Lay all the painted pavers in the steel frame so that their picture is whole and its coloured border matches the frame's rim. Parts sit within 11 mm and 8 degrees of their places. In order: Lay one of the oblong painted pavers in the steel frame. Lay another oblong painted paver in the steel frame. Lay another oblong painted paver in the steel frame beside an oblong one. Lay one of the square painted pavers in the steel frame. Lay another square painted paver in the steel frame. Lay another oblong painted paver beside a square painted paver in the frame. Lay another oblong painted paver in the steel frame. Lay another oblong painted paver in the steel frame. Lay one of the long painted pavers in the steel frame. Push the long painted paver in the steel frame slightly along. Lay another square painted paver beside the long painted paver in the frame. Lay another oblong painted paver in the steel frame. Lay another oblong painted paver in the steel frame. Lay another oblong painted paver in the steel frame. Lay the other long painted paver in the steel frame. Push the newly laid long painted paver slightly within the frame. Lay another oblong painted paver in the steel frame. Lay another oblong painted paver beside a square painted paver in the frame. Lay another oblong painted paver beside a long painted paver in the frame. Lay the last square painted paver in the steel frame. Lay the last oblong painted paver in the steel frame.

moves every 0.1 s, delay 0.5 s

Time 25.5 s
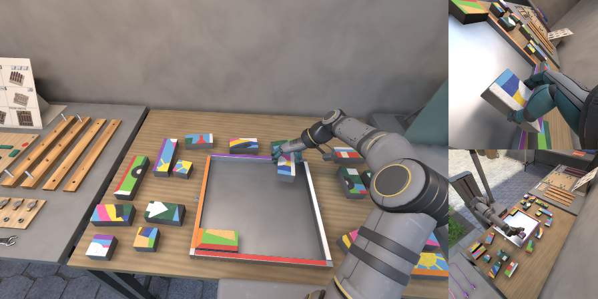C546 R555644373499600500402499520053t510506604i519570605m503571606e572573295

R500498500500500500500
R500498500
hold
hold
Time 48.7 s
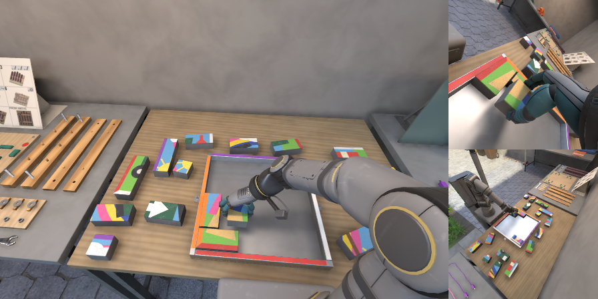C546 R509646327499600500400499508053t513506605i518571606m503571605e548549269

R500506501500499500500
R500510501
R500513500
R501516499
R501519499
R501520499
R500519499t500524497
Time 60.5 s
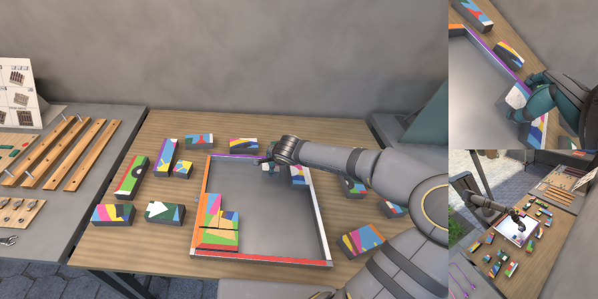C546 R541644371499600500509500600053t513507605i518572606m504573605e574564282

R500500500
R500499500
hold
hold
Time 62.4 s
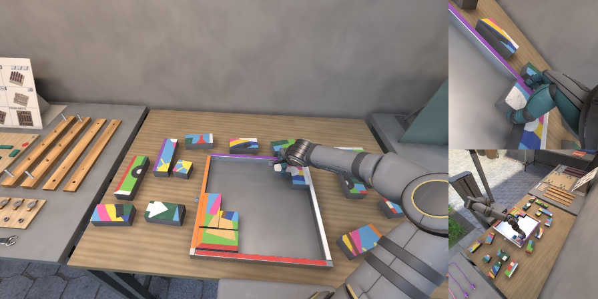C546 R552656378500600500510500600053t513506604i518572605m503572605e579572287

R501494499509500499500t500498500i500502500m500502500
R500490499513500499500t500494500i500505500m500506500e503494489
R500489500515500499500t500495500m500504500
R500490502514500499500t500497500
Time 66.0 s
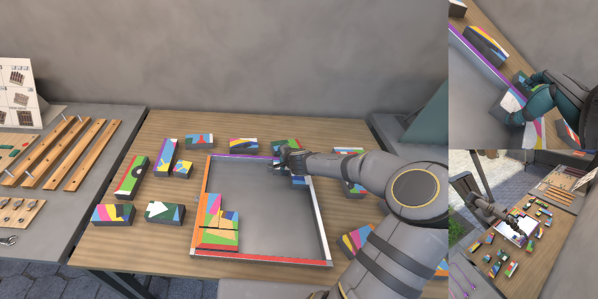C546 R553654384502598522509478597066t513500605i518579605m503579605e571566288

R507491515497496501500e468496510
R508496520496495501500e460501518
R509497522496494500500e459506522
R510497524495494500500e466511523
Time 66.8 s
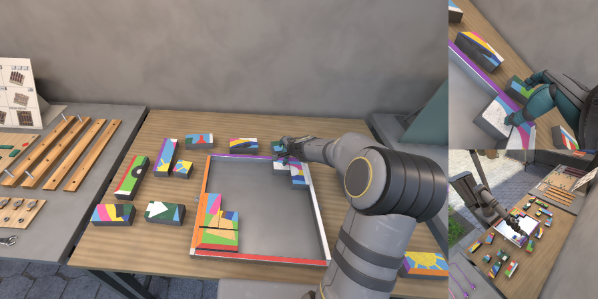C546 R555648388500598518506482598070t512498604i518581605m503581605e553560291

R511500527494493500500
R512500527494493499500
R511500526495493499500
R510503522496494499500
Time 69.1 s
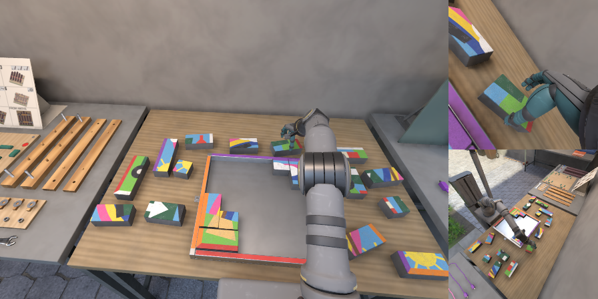C546 R564655410500600500485500599070t512498604i518580605m503581605e547585314

Ri500496500m500495500
Rt500498500i500501500m500495500
R501500499500499500500t500506500i500497500m500498500
Rt501519499i500489499m500495499
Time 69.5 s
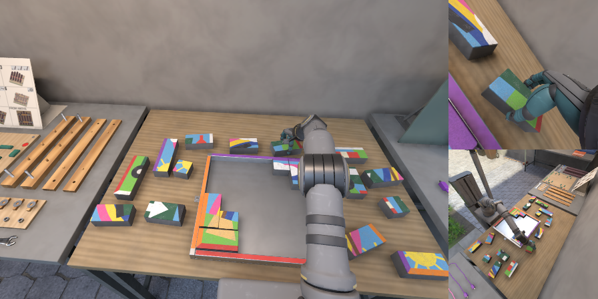C546 R564660410500600500485500599058t513504605i518574606m503576605e548587315

Rt502530496i499481498m500491498
Rt502530495i499480498m500489498
Rt501531494i499478497m500487498
Re506498498
Re513497496
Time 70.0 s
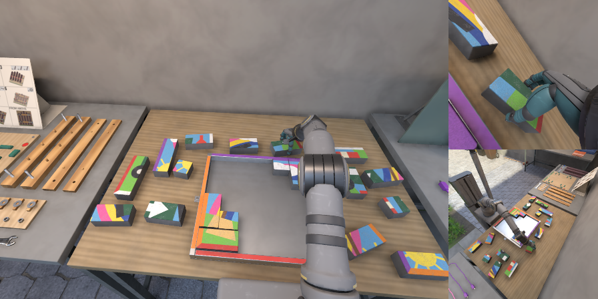C546 R564660410500600500484500599056t513504605i518573606m503572606e548587315

Re519497495
Re521498495
Re521500495
Re521501495
Re521503495
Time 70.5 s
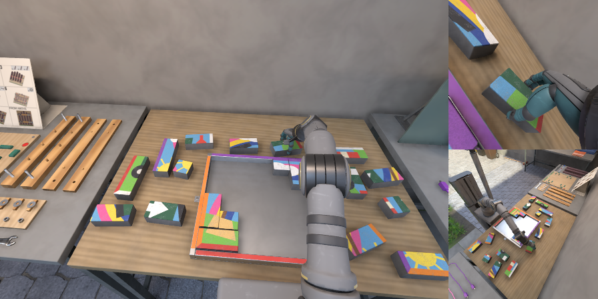C546 R565660410500600500484500599053t513507605i517572606m503572605e548587315

R500496500
R500490500500501500500
R499480498500504500500
R498469494501508500500
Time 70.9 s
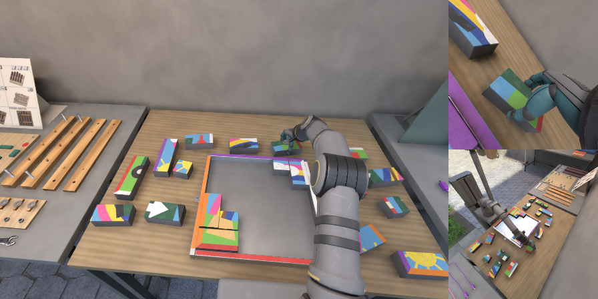C546 R565660410500600500484500599053t513507605i517572606m503572605e555586313

R495464488501515500500
R491461481500523500500
R489467477500529500500e463459479
R488476473500531500500
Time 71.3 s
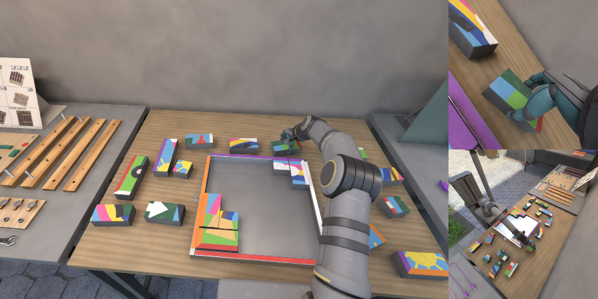C546 R564659410500600500484500599053t513506605i517571606m503572605e559587311

R488486471500531500500
R488493470500531500500
R487495468500530500500
R486496466500530500500
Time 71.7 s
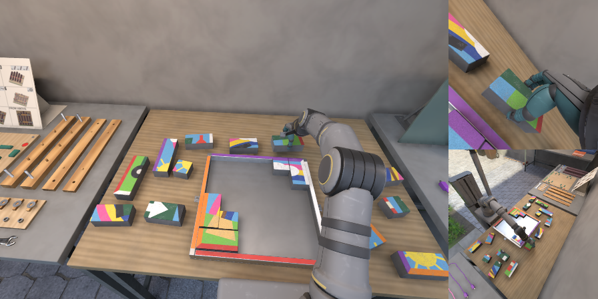C546 R562649406500600500502500600053t513506605i517571606m503572605e554577308

R484497462500530499500
R482497459499531499500
R480497453499533499500
R478497447500534499500
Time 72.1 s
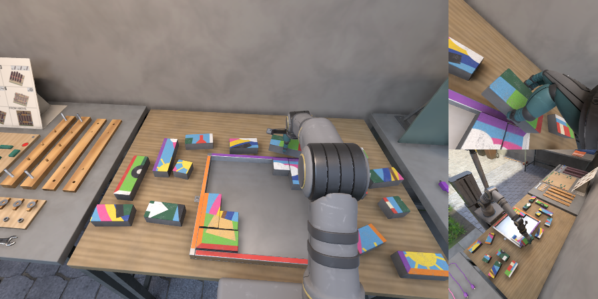C546 R558645397499600500537500593053t513506605i517571606m503571605e540567301

R475497439500535499500
R471497433500535499500
R469497429499534500500
R468498426499532500500
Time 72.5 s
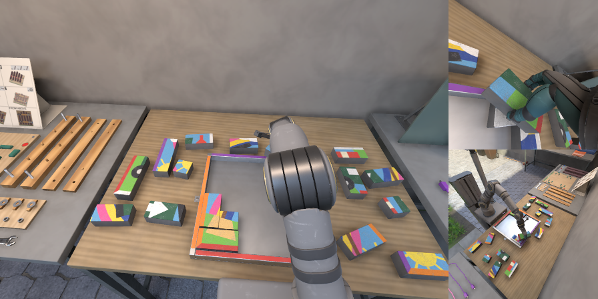C546 R553645386499600501563500578053t513506605i517571606m503571605e525563295

R468498425499529500500
R468498425499526499500
R469498426498523499500
R470498428498521499500
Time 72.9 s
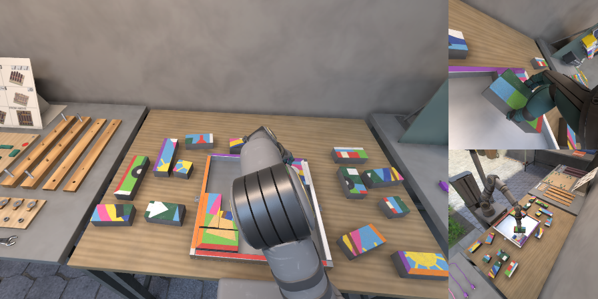C546 R544644365500600501590500544053t513506605i517571606m503571605e513560284

R474498437498517500500
R480499450499513500500
R487501468499508500500
R493503483
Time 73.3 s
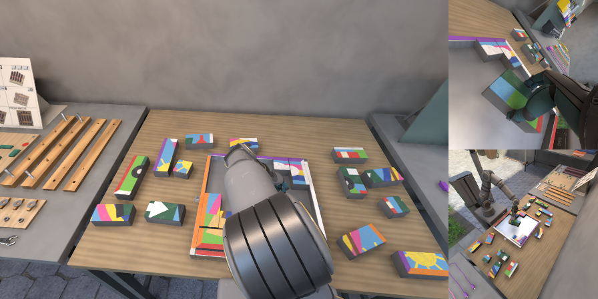C546 R533644341500600502599500512053t513506605i517571606m503571605e511556269

R497504494
hold
hold
hold
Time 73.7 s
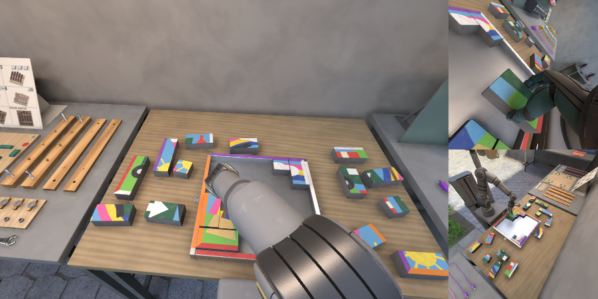C546 R525644323500600501600500495053t513506605i517571606m503571605e518551260

hold
Rt500532494
hold
hold
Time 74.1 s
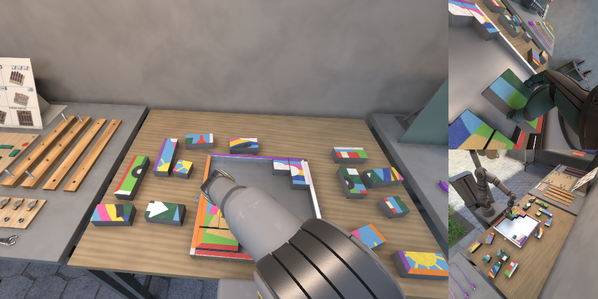C546 R523646318500600501600500491053t513506605i517571606m503571605e518551259

R501501501499500500500
R501504502499500499500
R501509502
R501512501
R501515499t503531494
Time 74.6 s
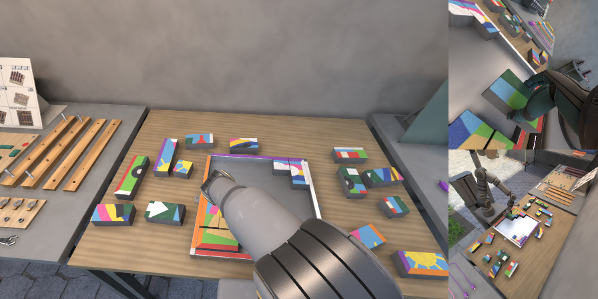C546 R523646318500600500600500491053t511506605i517571606m503572605e518551259

R501517498
R501518498
R501518498
R501514498
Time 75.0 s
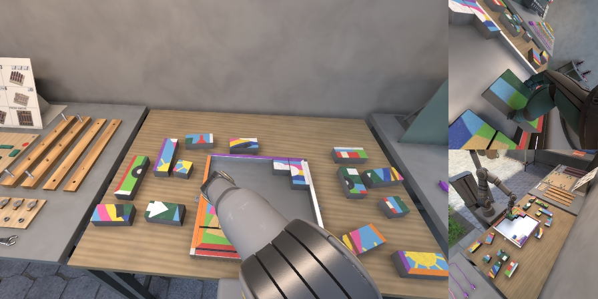C546 R523648319501600500600499491053t511506605i517571606m503572606e515553260

R501511499t501524497i500484498m501490498
Rt500508500i500495500m500497500
R501502500500500501500t499500500i500501500m500501500
R501498500500500503500t500499500i500501500m500501500
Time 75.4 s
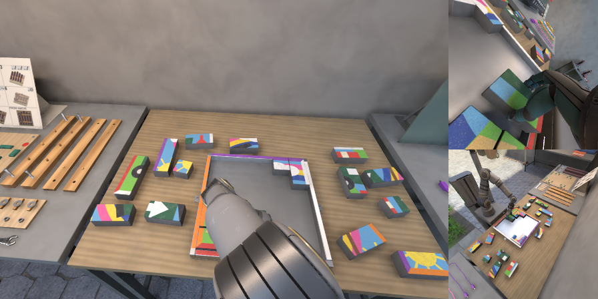C546 R523655318501600500600499491053t512506605i517571606m503572606e509555261

R501497500500500504500t500498500i500502500m500502500
R502493501501500509500t500498500i500502500m500502500
R502490501501500513500t500495500i500505500m500506500
R501489500501500516500t500496500i500505500m500505500
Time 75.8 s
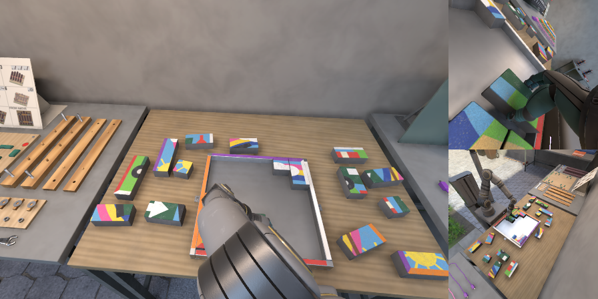C546 R523659318501600500600499491054t512505605i518572606m503572606e506557262

R498490500501500515500t500498500i500503500m500503500
R491494500501500510500
R486497502
R483499502
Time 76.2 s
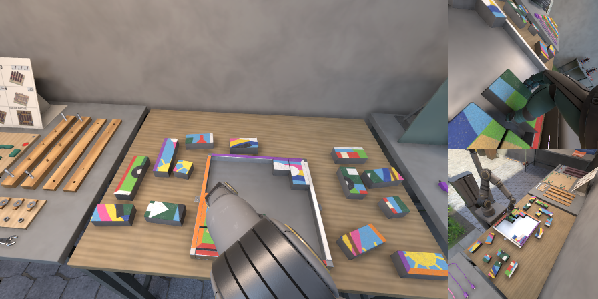C546 R523657318495600500599505491060t512503605i518575606m503575606e509556262

R483500502
R488500501i500497500m501497499
R493499501
R498498501i500496500m501496499
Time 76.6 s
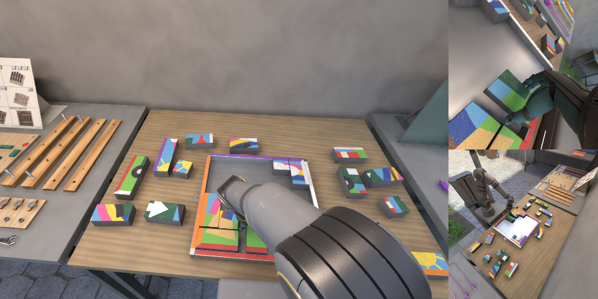C546 R521654318480598502598520491068t512500605i518580605m503580606e522550262

R501497501
R502497501
hold
hold
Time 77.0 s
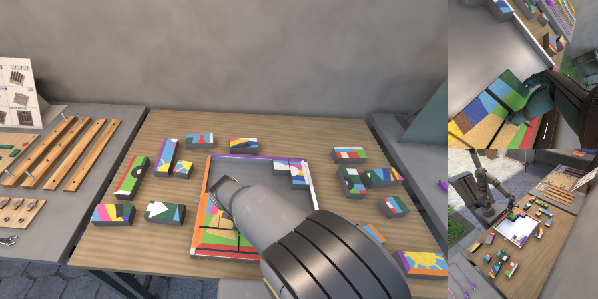C546 R516654318480598502597521492068t512500605i518580605m503580605e519551261

Rm499498501
hold
hold
R501495500t501498500i500500501m500501501
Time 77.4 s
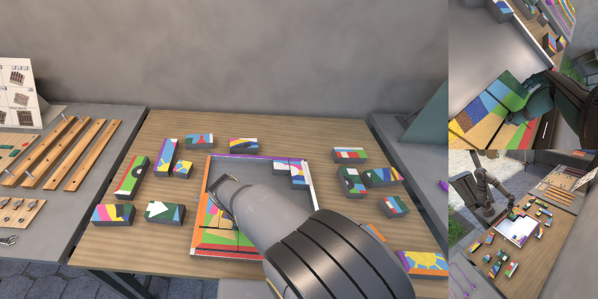C546 R516654318479598502597521491066t512500605i518579605m504579605e520551261

R503490501i500501501
R510484502500503500500m500501500
R521481503499508499500i500501500m500501500
R539485506499515497500m500501499
R556491507499521496500e511498504
R569496508499525495500
R575498507498528495500
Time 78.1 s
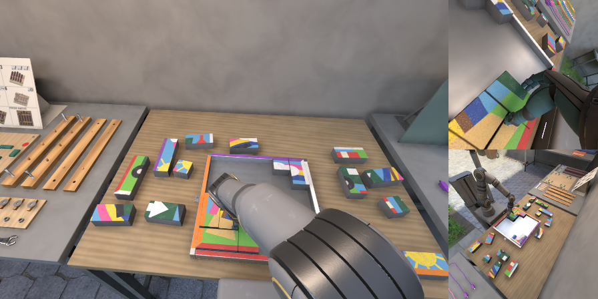C546 R516652318479598502597521492068t513498605i518579606m503579606e522550261

R578499505498529495500
R578500502497530495500
R578500498497530495500
R577500494496530495500
